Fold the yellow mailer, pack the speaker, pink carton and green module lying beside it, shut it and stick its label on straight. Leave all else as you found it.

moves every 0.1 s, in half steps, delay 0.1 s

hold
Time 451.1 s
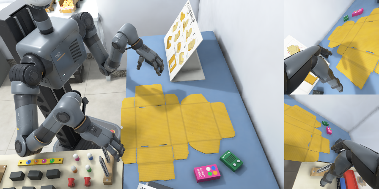C547 R453695368500600500593500463096t517487622i529606624m506607625r482607621e366708383 L495702485500600501407500536096t517513622i529394623m506393625r482393621e432726525

R500500500 L500500500
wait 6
R500498500 L500498500
R500490500e500490500 L500490500e500490500
R500478500e500478500 L500480500e500478500
R500468500e499468502 L500468500e497468501
R499460502e500460500 L499460502e500460500
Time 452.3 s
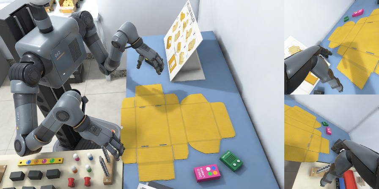C547 R454692368500600500593500463096t517487622i529606624m506607625r482607621e366704383 L495699485500600501407500536096t517513622i529394623m506393625r482393621e432721524

R499452502e504456497 L499452502e506456496
R500450500e506456496 L500450500e506456492
R500454500e503458499 L500454500e504458497
R500460500e500460500 L500460500e501460503
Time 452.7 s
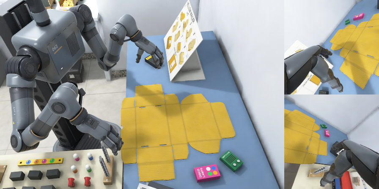C547 R453682368500600500593500463096t517487622i529606624m506607625r482607621e367697383 L495689485500600501407500536096t517513622i529394623m506393625r482393621e433714524

R500460500e500460500 L500460500e500460500
R500458500e500458500 L500458500e497460492
R500462500e497460501 L500462500e499460502
R500460500e499460502 L500460500e502460505
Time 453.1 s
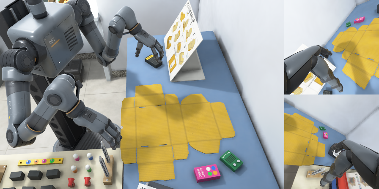C547 R453672368500600500593500463096t517487622i529606624m506607625r482607621e367685383 L495679485500600501407500536096t517513622i529394623m506393625r482393621e433703523

R499458502e500460500 L499458502e501460503
R499458502e500458500 L499458502e500460500
R500460500e500460500 L500460500e500460500
R500460500e500460500 L500460500e500460500
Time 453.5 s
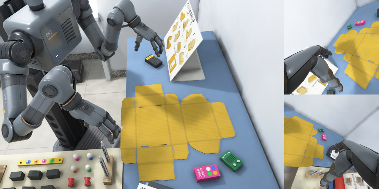C547 R453663368500600500593500463096t517487622i529606624m506607625r482607621e367676383 L495670485500600501407500536096t517513622i529394623m506393625r482393621e433693524

R500460500e500460500 L500460500e500460500
R500460500e500460500 L500460500e500460500
R500460500e500460500 L500460500e500460500
R500460500e500460500 L500460500e500460500
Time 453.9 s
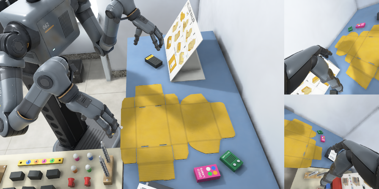C547 R453655368500600500593500463096t517487622i529606624m506607625r482607621e367670383 L495662485500600501407500536096t517513622i529394623m506393625r482393621e433687524

R500462500e497462501 L500464500e496462503
R500472500e493464505 L500472500e490466506
R499484502e493478505 L500484500e492476507
L499494502
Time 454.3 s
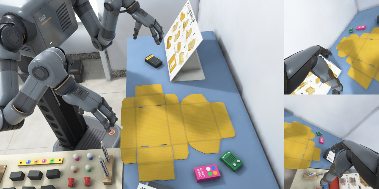C547 R454647368500600500593500463096t517487622i529606623m506607625r482607621e366660383 L495654485500600501407500536096t517513622i529394623m506393625r482393621e432677525

hold
hold
R501498498 L501498498
hold
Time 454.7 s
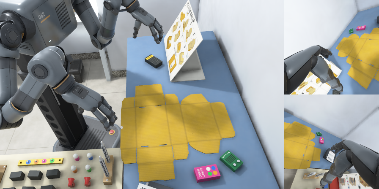C547 R454647368500600500593500463096t517487622i529606623m506607625r482607621e366660383 L495654485500600501407500536096t517513622i529394623m506393625r482393621e432677525

B500500499
B500500494
B500500485
B500500474
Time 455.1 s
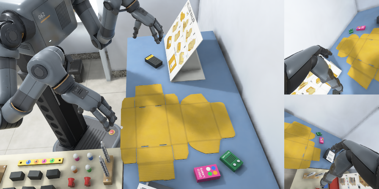C547 R452647368500600500592500462096t517487622i529606623m506607625r482607621e364660383 L495654484500600501407500537096t517513622i529394623m506393625r482393621e432677524

R496500498 B500500465
L497498496 B500500457
B500500450
R498498499 B500500443
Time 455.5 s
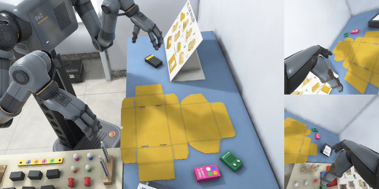C547 R437647359500600500587500451096t517487622i529606623m506607625r482607621e350660385 L493654470500600501412500548096t517513622i529394623m506393625r482393621e435677515

L500500500 B500500437
B500500431
R498500499 L498500499 B500500427
B500500423
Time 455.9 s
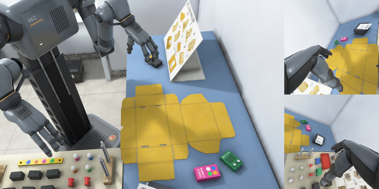C547 R409647348500600500576500435096t517487622i529606623m506607625r482607621e328660391 L485654446500600501423500564096t517513622i529394623m506393625r482393621e438677501

B500500421
B500500420
B500500419
B500500419
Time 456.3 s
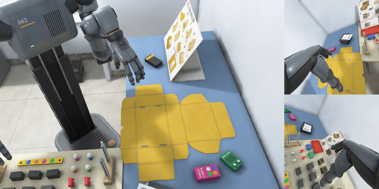C547 R372647343500600500558500419096t517487622i529606623m506607625r482607621e304660405 L470654419500600501441500580096t517513622i529394623m506393625r482393621e438677485

B500500421
B500500425
B500500430
B500500435
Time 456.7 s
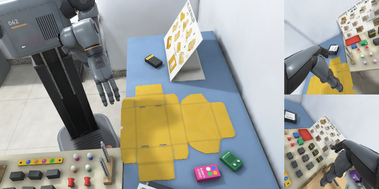C547 R336647346500600500538500407096t517487622i529606623m506607625r482607621e285660422 L449654398501600501461500592096t517513622i529394623m506393625r482393621e433677469

B500500441
B500500448
B500500455
B500500464
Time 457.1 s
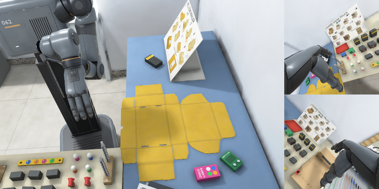C547 R311647355500600500521500402096t517487622i529606623m506607625r482607621e274660437 L431654385501600501478500598096t517513622i529394623m506393625r482393621e428677459

B500500473
R504500500 L504500502 B500500482
B500500491
R503498499 B504500498
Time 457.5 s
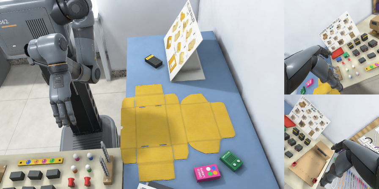C547 R301647359500600500513500401096t517487622i529606623m506607625r482607621e271660443 L423654381501600501485500599096t517513622i529394623m506393625r482393621e426677455

B514500501
B527500501
L503504490 B539500500
B549500500
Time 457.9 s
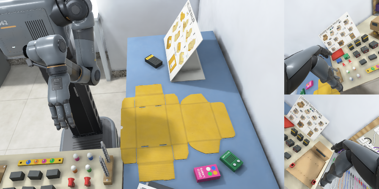C547 R302646353500600499513499401096t517487622i529606623m506607625r482607621e272660432 L424653374501600500485500599096t517513622i529394623m506393625r482393621e427677445

B557500500
R502502496 B561500500
B560500500
B557500500
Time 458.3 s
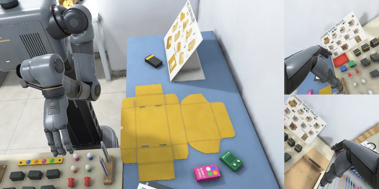C547 R306647326500600500513500401096t517487622i529606623m506607625r482607621e276660406 L428654348501600500485500599096t517513622i529394623m506393625r482393621e431677419

B551500500
B541500500
B530500500
B517500499
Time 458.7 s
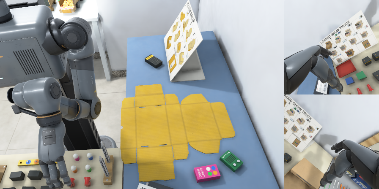C547 R308647306500600501513501401096t517487622i529606623m506607625r482607621e278660391 L430654328501600501485499599096t517513622i529394623m506393625r482393621e433677404

B505500501
B500500506
B499500513
B499500521
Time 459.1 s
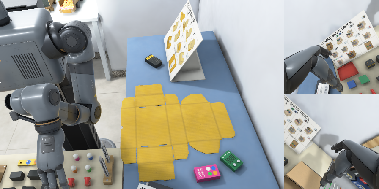C547 R310646303500600500514500401096t517487622i529606623m506607625r482607621e279660385 L432653326501600500485500599096t517513622i529394623m506393625r482393621e434677400

B500500528
R504500496 L504502497 B500500535
B500500541
B500500546
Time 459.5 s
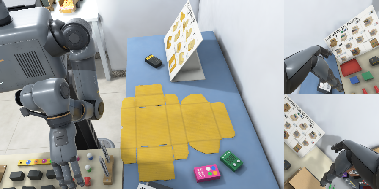C547 R323647296500600500523500403096t517487622i529606623m506607625r482607621e286660375 L442654331501600501476499597096t517513622i529394623m506393625r482393621e438677406

B500500552
L502500501 B500500557
B500500562
R503500499 B500500567
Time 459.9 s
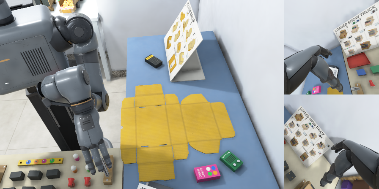C547 R343646291500600500537500407096t517487622i529606623m506607625r482607621e294660364 L457654341501600501462500593096t517513622i529394623m506393625r482393621e442677414

B500500571
B500500574
B500500577
B500500580
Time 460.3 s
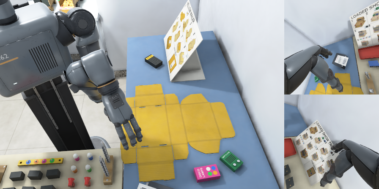C547 R380647287500600500558500419096t517487622i529606623m506607625r482607621e318660344 L478654363500600501441500581096t517513622i529394623m506393625r482393621e446677433

L502500501 B500500582
B500500583
R501500503 B500500584
B500500584
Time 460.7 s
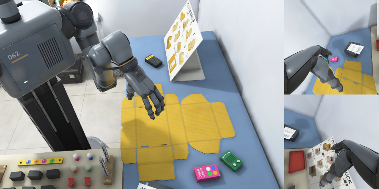C547 R418647292500600500576500435096t517487622i529606623m506607625r482607621e343660332 L494654391500600501423500564096t517513622i529394623m506393625r482393621e446677450

B500500584
B500500581
B500500580
B500500577
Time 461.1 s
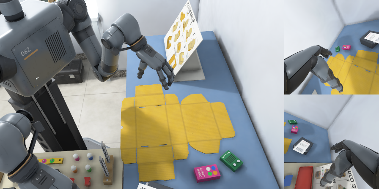C547 R454647307500600500590500457096t517487622i529606623m506607625r482607621e371660327 L502654422500600501409500542096t517513622i529394623m506393625r482393621e441677467

B500500574
B500500571
B500500567
B500500562
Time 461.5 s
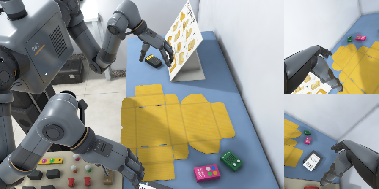C547 R481647328500600500598500478096t517487622i529606623m506607625r482607621e395660329 L503654450500600501402500521096t517513622i529394623m506393625r482393621e433677480

B500500556
B500500551
R499500497 L499498497 B500500545
B500500538
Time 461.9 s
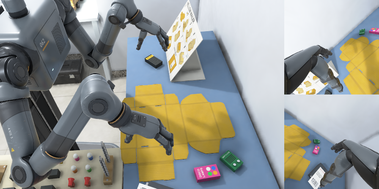C547 R498647347500600500600500495096t517487622i529606623m506607625r482607621e413660333 L499654471500600501400500504096t517513622i529394623m506393625r482393621e426677488

R498500499 B500500532
B500500526
R498498499 B500500519
R499500497 B500500511
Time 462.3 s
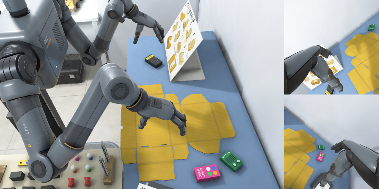C547 R506647358500600500600500503096t517487622i529606623m506607625r482607621e420660336 L496654481500600501400500496096t517513622i529394623m506393625r482393621e422677491

R497500496 L499500497 B500500505
hold
hold
hold
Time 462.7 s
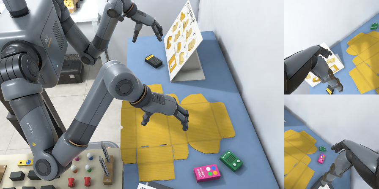C547 R507647360500600500600500506096t517487622i529606623m506607625r482607621e422660336 L495654483500600501400500493096t517513622i529394623m506393625r482393621e421677492

hold
hold
Lm500512501r501507501
Lm500543489r503532498
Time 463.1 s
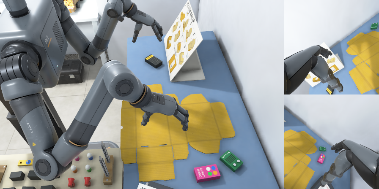C547 R507647360500600500600500506096t517487622i529606623m506607625r482607621e422660336 L495654484500600501400500493096t517513622i529394623m506393625r482393621e421677492

Li500501500m500558465r505560475
Lm500543456r504555450
Lm500519467r502530454
hold
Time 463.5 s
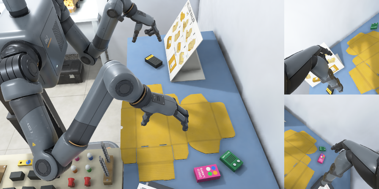C547 R507647360500600500600500505096t517487622i529606623m506607625r482607621e422660336 L495654483500600501400500493072t517513622i529395624m506454582r487460577e421677492

Lm500502493r500502492
Lr500500495
Lm500500497r500499496
L506500496501506498500
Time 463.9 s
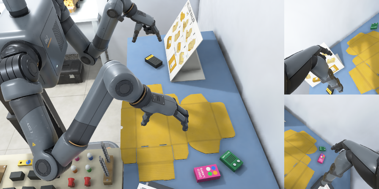C547 R507647360500600500600500505096t517487622i529606623m506607625r482607621e422660336 L495654483500600501400500493071t517513622i529395624m506456576r487461568e421677492

L516500486504518493500e503500521
L526500475508532488500e504498540
L531500464509542487500e507496553
L534504454508552484500e508492564
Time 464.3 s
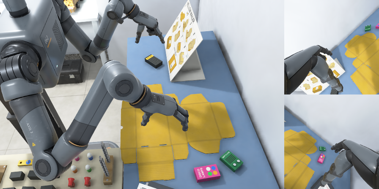C547 R507647360500600500600500505096t517487622i529606623m506607625r482607621e422660336 L501654478507600505401506516071t517513622i529395623m506456575r487460567e423676500

L531512444506560483500e505488574
L522520435505566485500e505482583
L509528433501568489500e503474587
L495534439496564494500e501468588
